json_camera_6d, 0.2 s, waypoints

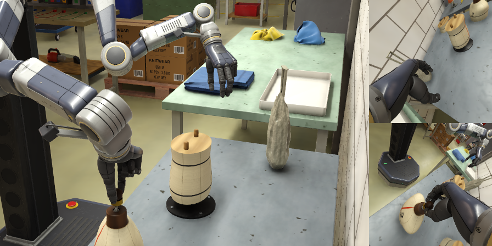R -138 137 905, 0 92 39, 3 -39 92, 17, tips 15 30 124, 24 61 125, 6 64 125, -10 43 56, -22 42 51. L 103 -102 1392, 4 95 32, -42 -27 86, 66, tips 15 -6 124, 24 -87 126, 6 -87 125, -10 -40 66, -21 -39 60. Base. Camera 659, 0 -92 -39
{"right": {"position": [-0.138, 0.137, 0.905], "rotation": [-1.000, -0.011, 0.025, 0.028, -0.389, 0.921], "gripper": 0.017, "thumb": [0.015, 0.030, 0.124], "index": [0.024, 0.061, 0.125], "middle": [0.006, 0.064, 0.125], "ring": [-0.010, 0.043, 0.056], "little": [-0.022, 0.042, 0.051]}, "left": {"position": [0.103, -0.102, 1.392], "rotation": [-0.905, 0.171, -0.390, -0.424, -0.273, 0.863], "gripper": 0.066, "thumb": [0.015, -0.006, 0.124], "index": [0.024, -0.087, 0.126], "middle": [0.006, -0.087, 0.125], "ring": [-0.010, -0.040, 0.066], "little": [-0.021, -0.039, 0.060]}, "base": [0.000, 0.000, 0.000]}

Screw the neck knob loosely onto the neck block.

{"right": {"position": [-0.138, 0.137, 0.905], "rotation": [-0.999, -0.019, 0.041, 0.045, -0.388, 0.921], "gripper": 0.002, "thumb": [0.015, 0.043, 0.120], "index": [0.023, 0.056, 0.124], "middle": [0.006, 0.056, 0.122], "ring": [-0.011, 0.042, 0.056], "little": [-0.021, 0.041, 0.051]}, "left": {"position": [0.103, -0.102, 1.392], "rotation": [-0.911, 0.165, -0.378, -0.411, -0.272, 0.870], "gripper": 0.067, "thumb": [0.015, -0.006, 0.124], "index": [0.024, -0.088, 0.126], "middle": [0.006, -0.088, 0.125], "ring": [-0.010, -0.040, 0.066], "little": [-0.022, -0.039, 0.059]}, "base": [0.000, 0.000, 0.000]}
